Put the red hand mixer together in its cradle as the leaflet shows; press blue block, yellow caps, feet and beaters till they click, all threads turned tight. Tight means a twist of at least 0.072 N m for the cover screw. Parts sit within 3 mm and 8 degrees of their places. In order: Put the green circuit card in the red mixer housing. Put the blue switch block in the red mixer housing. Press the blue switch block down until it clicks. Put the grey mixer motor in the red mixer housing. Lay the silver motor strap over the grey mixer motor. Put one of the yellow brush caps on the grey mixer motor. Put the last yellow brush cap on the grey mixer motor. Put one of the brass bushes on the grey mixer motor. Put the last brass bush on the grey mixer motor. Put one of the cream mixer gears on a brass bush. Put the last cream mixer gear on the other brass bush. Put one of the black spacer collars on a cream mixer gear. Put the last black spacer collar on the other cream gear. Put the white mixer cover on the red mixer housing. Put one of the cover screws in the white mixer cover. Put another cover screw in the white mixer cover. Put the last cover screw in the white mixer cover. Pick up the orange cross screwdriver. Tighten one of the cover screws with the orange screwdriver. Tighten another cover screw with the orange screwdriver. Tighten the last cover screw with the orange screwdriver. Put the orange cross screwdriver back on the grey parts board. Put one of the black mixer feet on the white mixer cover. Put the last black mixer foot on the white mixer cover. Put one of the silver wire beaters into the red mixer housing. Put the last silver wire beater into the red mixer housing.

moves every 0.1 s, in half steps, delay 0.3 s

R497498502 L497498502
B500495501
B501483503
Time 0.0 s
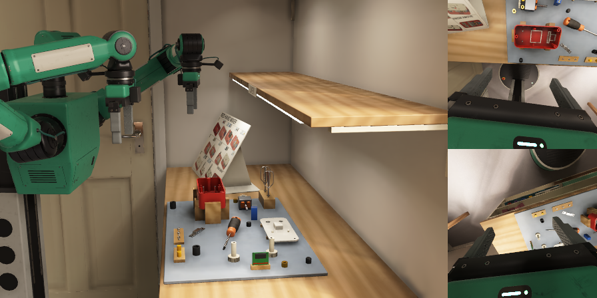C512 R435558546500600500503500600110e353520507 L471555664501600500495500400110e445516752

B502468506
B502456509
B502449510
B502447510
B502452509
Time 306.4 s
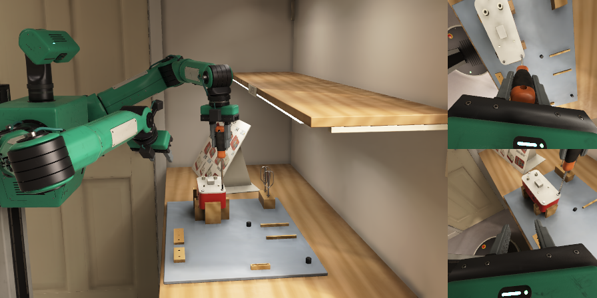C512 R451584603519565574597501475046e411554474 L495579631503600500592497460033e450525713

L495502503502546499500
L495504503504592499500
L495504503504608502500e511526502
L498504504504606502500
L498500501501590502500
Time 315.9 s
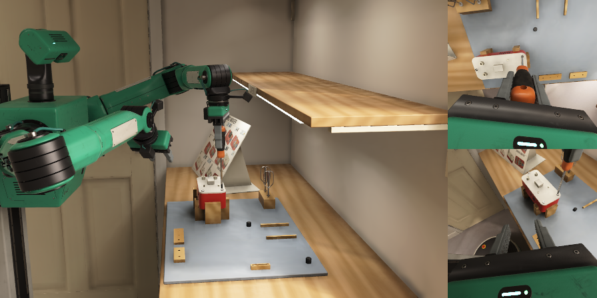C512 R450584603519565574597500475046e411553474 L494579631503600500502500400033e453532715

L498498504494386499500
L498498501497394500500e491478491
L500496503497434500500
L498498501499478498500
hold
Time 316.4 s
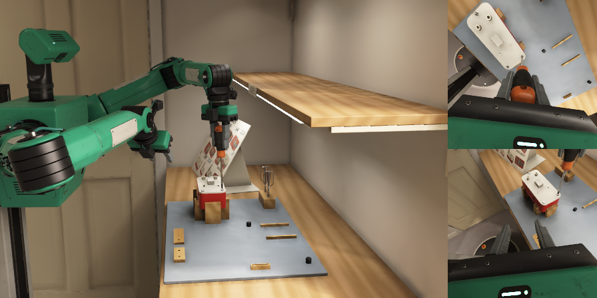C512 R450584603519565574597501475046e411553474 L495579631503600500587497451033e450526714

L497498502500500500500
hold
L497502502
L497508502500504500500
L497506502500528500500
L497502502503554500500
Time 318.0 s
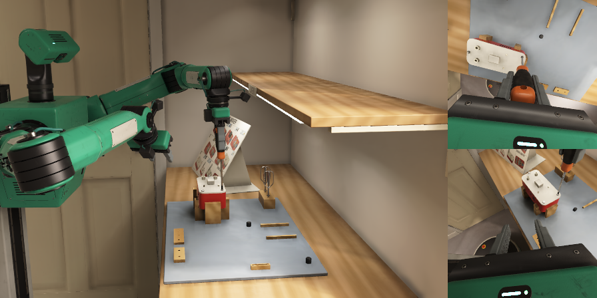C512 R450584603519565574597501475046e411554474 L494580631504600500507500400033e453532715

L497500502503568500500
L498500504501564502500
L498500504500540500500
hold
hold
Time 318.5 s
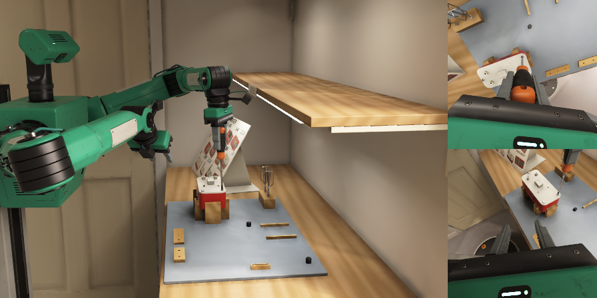C512 R450584603519565574597501475046e411554474 L494580631504600500447502415033e454536715

hold
L497494502500490500500
L497490502500474500500e498488494
L497490502498440501500e495480496
L496492501497406500500
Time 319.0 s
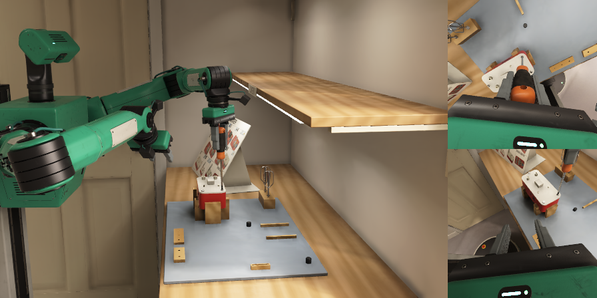C512 R451584603519565574597501475046e411554474 L494580631504600500444502417033e454536715

L498496501496390498500
L500498503496388498500
L500498503494388499500e492478496
L498498501496388501500
L498496501497388500500
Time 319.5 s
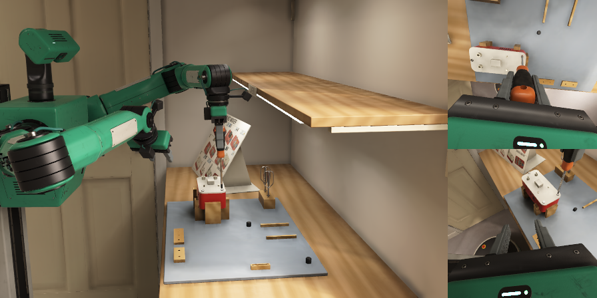C512 R450584603519565574597501475046e411553474 L494579631504600501523500403033e452531715

L500498503497394500500
L498498504497434500500
hold
hold
L498496501500500500500
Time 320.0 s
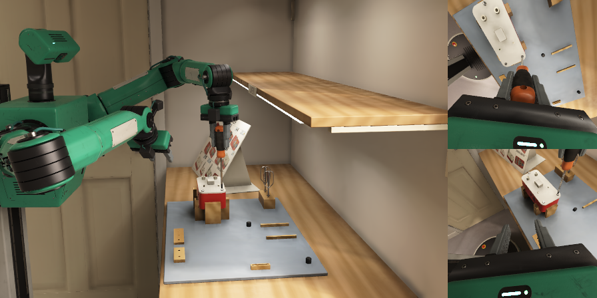C512 R450584603519565574597501475046e411553474 L495579631503600500591497459033e450526714

hold
L498498501
L497504502e500498497
L497508502500504500500
L497506502502528499500
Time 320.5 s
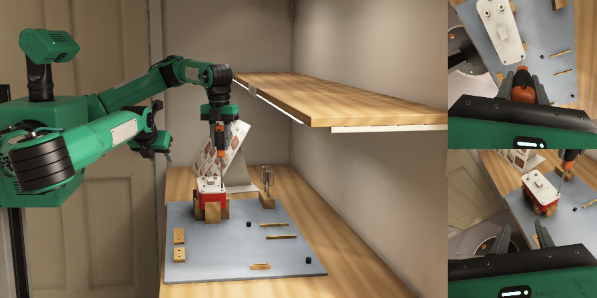C512 R451584603519565574597501475046e411553474 L495579631503600500592497460033e450526714

L497504502502554499500
L497502502501564502500
L497502502501568502500
L497502502501568502500e506516501
L497502502501568502500
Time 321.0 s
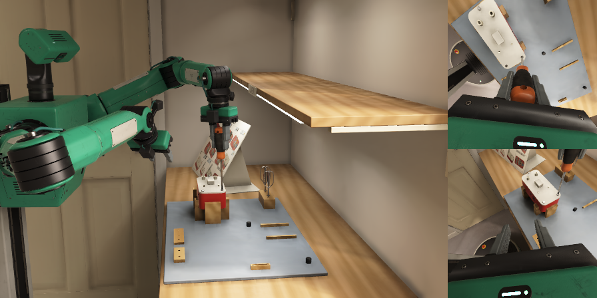C512 R450584603519565574597500475046e411553474 L494580631504600501570498428033e451528714

L497500502501568502500
L497500502501568502500
L497500502501568502500
L497500502501568502500e506514501
L497500502501566502500
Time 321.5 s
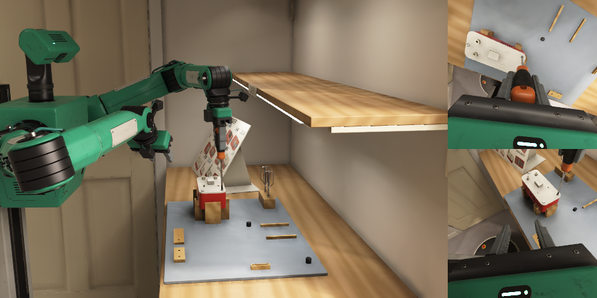C512 R451584603519565574597501475046e411553474 L494580631504600500520500402033e452531715

L497500502501568502500
L497500502503568500500
L497500502500562500500
L497500502500538500500
L497500502500514500500
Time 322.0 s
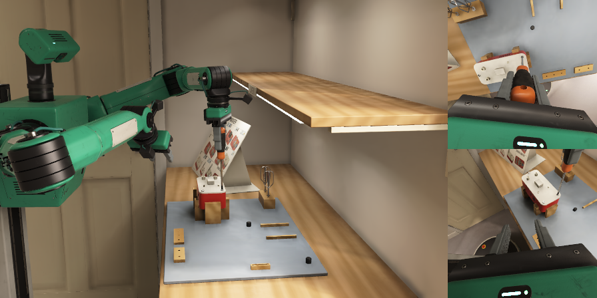C512 R450584603519565574597501475046e411553474 L494580631504600501457502410033e454535715

hold
hold
L497494502498490501500
L497488502498474501500e496488498
L497488502498440501500e494480495
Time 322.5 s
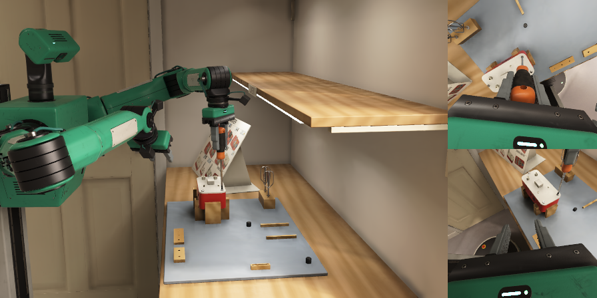C512 R450584603519565574597501475046e411553474 L494580631504600500442503418033e454536715

L497494502497406500500e494480495
L498498501496390498500
L500496503496388498500
L501496502497390500500
L500498503497388500500e493476493
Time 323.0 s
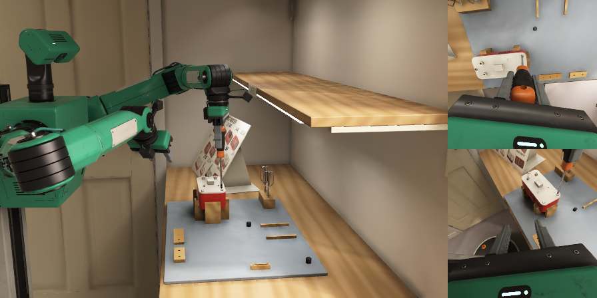C512 R450584603519565574597500475046e411554474 L494579631503600500503500400033e452531715

L498498501496386498500
L498498501496394498500
L497498502497436500500
L500498503497476500500
L500498503500496500500
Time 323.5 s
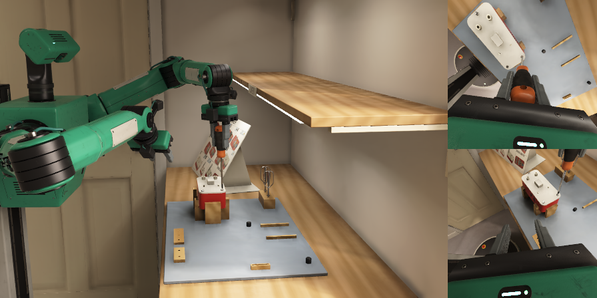C512 R450584603519565574597501475046e411553474 L495579631504600500590497457033e450526714

hold
hold
L497502502
L497508502500504500500
L497508502500528500500
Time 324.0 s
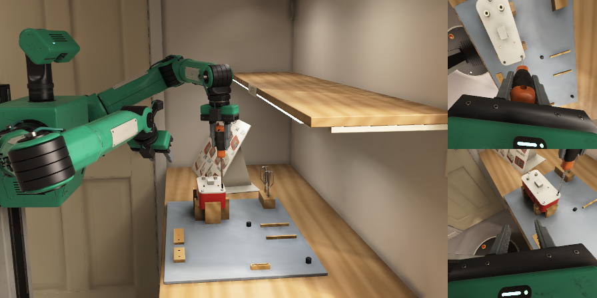C512 R451584603519565574597501475046e411553474 L495579631503600500592497461033e450525714

L497502502500554500500e506512501
L497500502500566500500
L497500502502566499500
L497500502503566500500
L498500501501568502500
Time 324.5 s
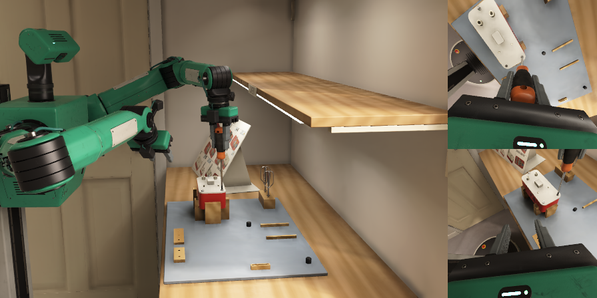C512 R450584603519565574597500475046e411553474 L494580631504600500569497428033e451527714

L498500501501568502500e506514498
L497500502500566500500
L497500502502568499500
L497500502503568500500
L498500501501568502500
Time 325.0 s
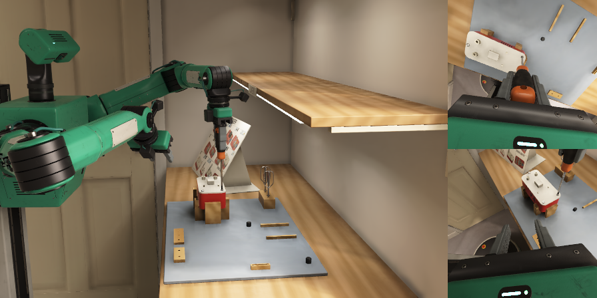C512 R450584603519565574597501475046e411553474 L494580631504600500520500402033e452531715

L497500502501568502500
L497500502500568500500e503510500
L497500502500562500500
L497500502500538500500
L498500501500514500500
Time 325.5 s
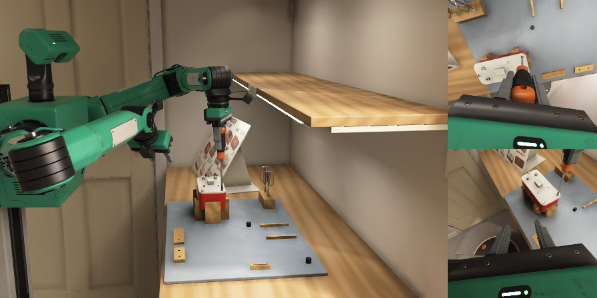C512 R451584603519565574597501475046e411554474 L494580631503600500457502410033e453535715

hold
hold
L497488502500490500500
L497480502499474498500
L497482502497438500500
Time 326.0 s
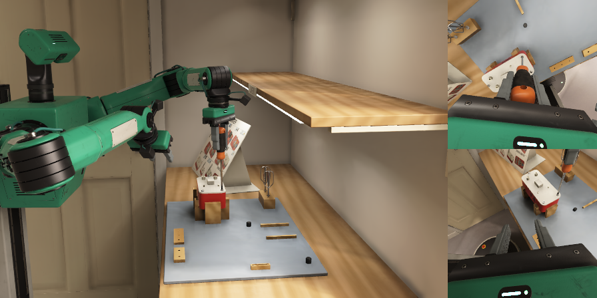C512 R450584603519565574597500475046e411554474 L494580631503600500442502419033e454535715

L497492502497406500500
L498496501497390500500e494478495
L498498501496388498500
L500498503496388498500
L499498506496388501500e492478496
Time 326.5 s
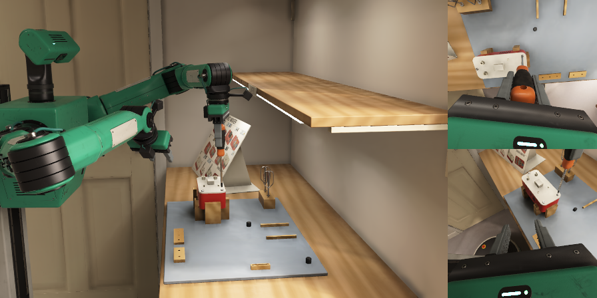C512 R451584603519565574597501475046e411554474 L494578631503600501503500400033e452531715

L498494514496388501500
L495494521496396498500
L496496518499434498500
L499496508500476500500
L498498501
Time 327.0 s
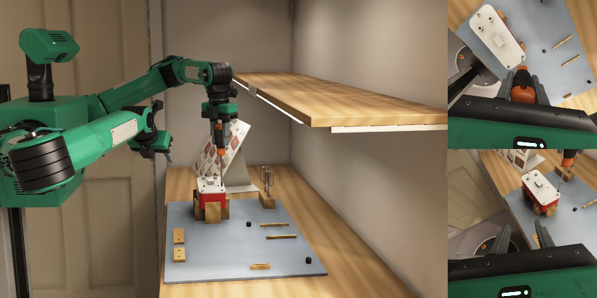C512 R451584603519565574597501475046e411553474 L494577633504600500587497451033e449525716

hold
hold
hold
L497498500
L497498495
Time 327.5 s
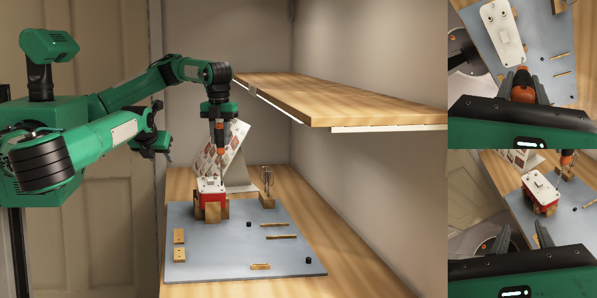C512 R450584603519565574597501475046e411553474 L494577634503600501592497460033e449524716

L497500492
L497500490
L499500491
L497500492
L497502492
L498504494
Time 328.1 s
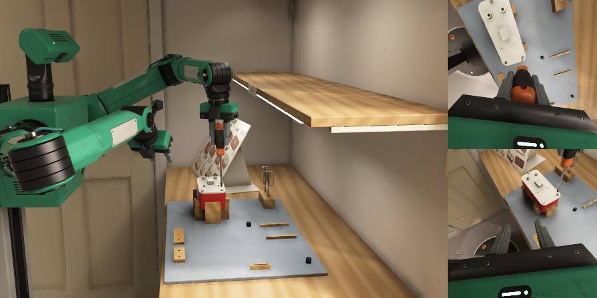C512 R451584603519565574597501475046e411553474 L494578631503600501592497460033e450524714

L497506500
L498508504
L497508507
L497498502
L498498504
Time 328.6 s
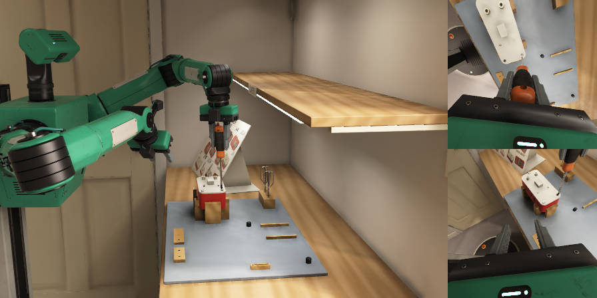C512 R451584603519565574597501475046e411553474 L494579630503600501592497460033e450525713

L500498503
hold
hold
L497498502499500498500
hold
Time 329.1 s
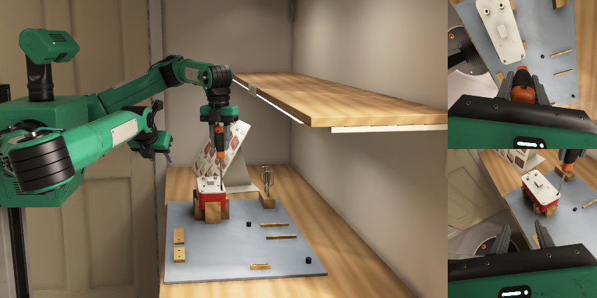C512 R451584603519565574597501475046e411553474 L494579630503600501592498460033e450525713

L497500502499518498500
L497502502500544500500
L500504503502562499500
L500504503503568500500
L500504503503568500500
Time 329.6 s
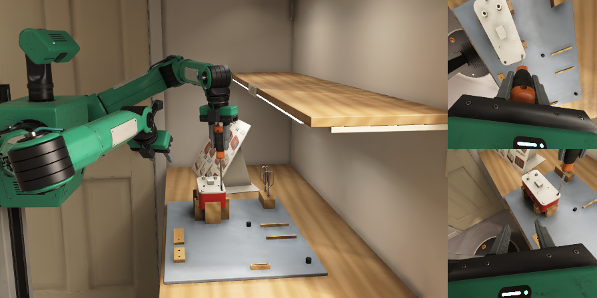C512 R450584603519565574597500475046e411553474 L494580630504600500585497447033e451526714

L498504504500568500500e507516500
L498504504500568500500
L498504501502568499500
L498504501503568500500
L498504501503568500500
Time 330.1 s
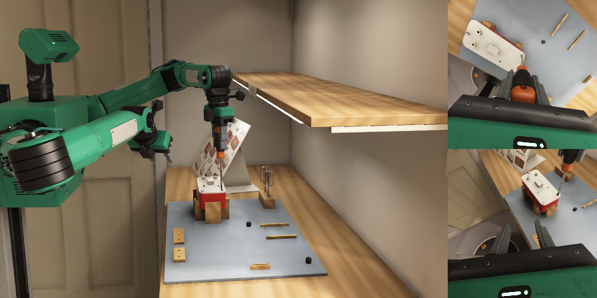C512 R450584603519565574597501475046e412553474 L494580631504600500537498407033e452530715

L498504501502568499500e506514501
L497504502500568500500
L498504504500568500500
L498504501500566500500
L498504501501550502500
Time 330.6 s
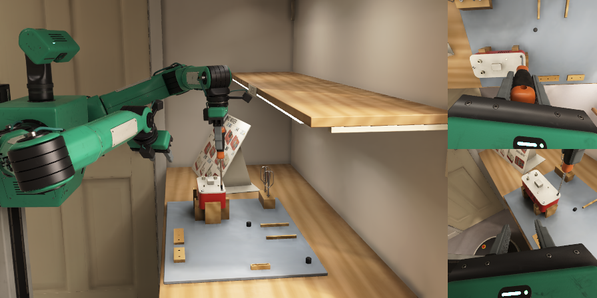C512 R450584603519565574597500475046e412553474 L494580630504600500468501405033e454534715

L498504501500524500500
hold
hold
L497496502500490500500
L497490502497474500500e496488498
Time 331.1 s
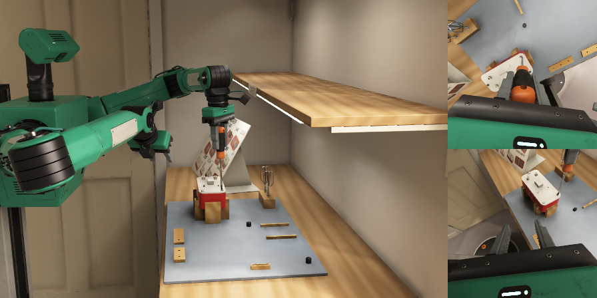C512 R450584603519565574597500475046e412553474 L494580631504600500442502418033e454536715

L498490501497440500500e493482497
L497492502497406500500e493480497
L497496502497390500500e495482496
L498498501497388500500
L500498503496388501500
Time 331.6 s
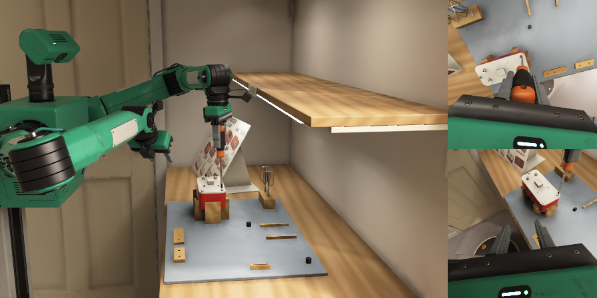C512 R451584603519565574597500475046e411553474 L494579630504600500482501402033e453533714

L500498503494388499500e492478496
L500498503496388498500
L498496501497394500500
L497496502497434500500
L497498502499476498500
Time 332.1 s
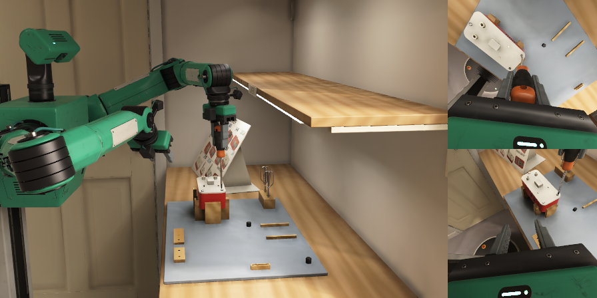C512 R451584603519565574597501475046e411553474 L494579630504600500576497435033e451527714

hold
hold
L498504501
L498508501500504500500
L497506502501528502500
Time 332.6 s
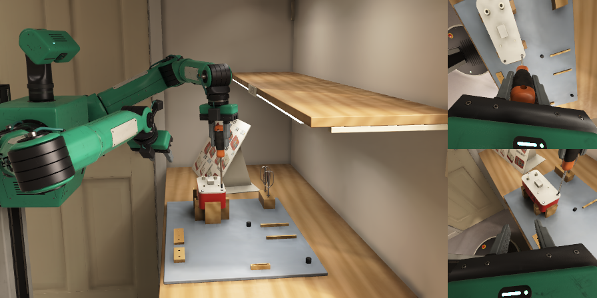C512 R451584603519565574597501475046e411553474 L494578630504600500592496461033e450525714

L497502502503554500500e506512498
L497502502503566500500
L498502504501568502500
L498502504500568500500
L500502503500568500500e507516500
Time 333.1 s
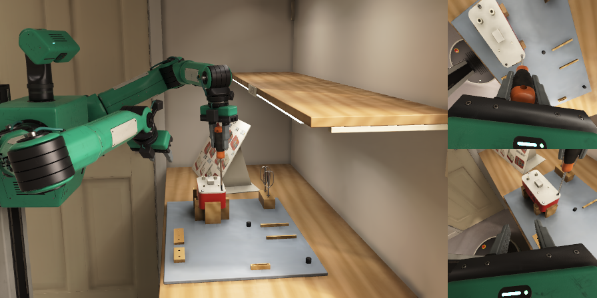C512 R450584603519565574597500475046e411553474 L494579630504600501574498433033e451527714

L498502501502568499500
L498502501502570499500
L498502501502568499500
L498502504503568500500
L498502504502570499500e504512499
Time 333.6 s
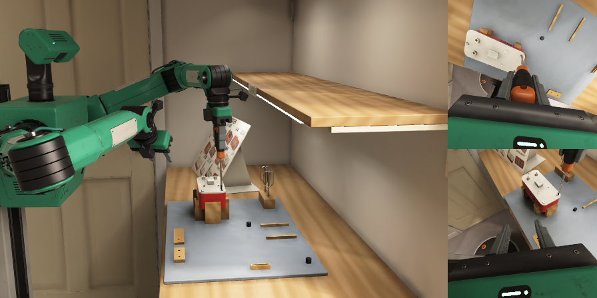C512 R450584603519565574597500475046e412553474 L494579630504600500520500402033e453531714

L498502504500570500500
L498502501502568499500
L498502501502564499500
L498502501500540500500
hold
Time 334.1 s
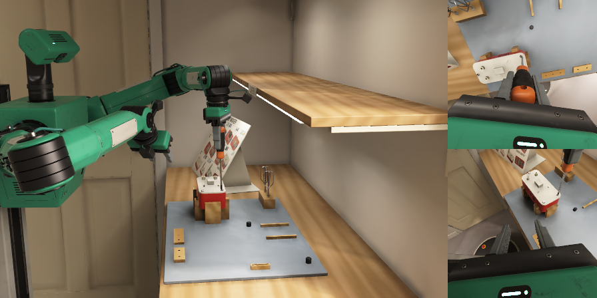C512 R450584603519565574597500475046e411554474 L494580630504600500458502409033e454535715

hold
L497496502500492500500
L498490501499476498500
L498488501497440500500e496484498
L497492502497406500500e493478497
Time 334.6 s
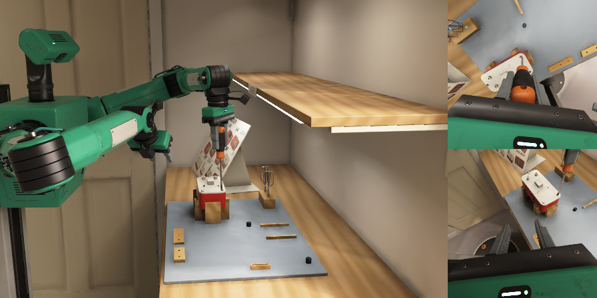C512 R450584603519565574597501475046e411554474 L494579630503600500445502417033e454536714

L497496502497390500500e492478496
L498498501494388499500
L500498503494388499500
L500498503497388500500e494480495
L498498504497388500500
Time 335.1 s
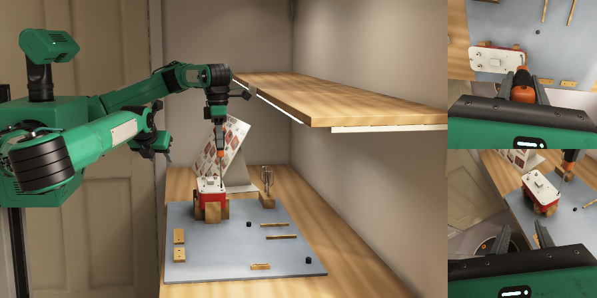C512 R450584603519565574597501474046e411554474 L494578630504600500523499403033e452530714

L498498501497394500500e491476494
L497498502497434500500
hold
L498498504500496500500
hold
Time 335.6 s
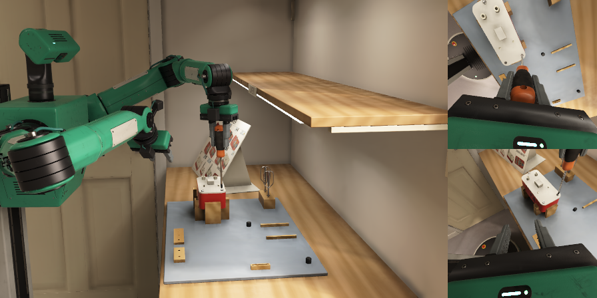C512 R450584603519565574597501475046e411553474 L494578630504600500591497459033e450525713

hold
L497502500
L497508502499504498500
L497508502500528500500
L498502504501554502500
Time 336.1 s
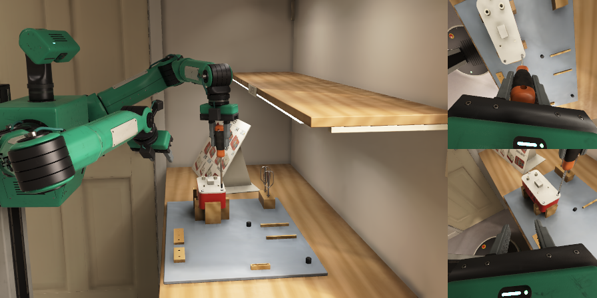C512 R450584603519565574597501475046e411553474 L494579630503600500592497461033e450525713

L497500502503566500500
L497500502503566500500
L497500502503568500500e506514498
L497500502501568502500
L497500502503568500500
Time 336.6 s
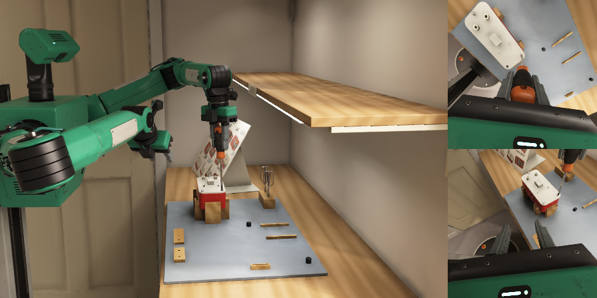C512 R450584603519565574597501475046e411553474 L494580630504600500560498420033e452529714

L497500502503566500500
L497500502503566500500
L498500504501568502500e504510499
L498500504503568500500
L497500502503566500500
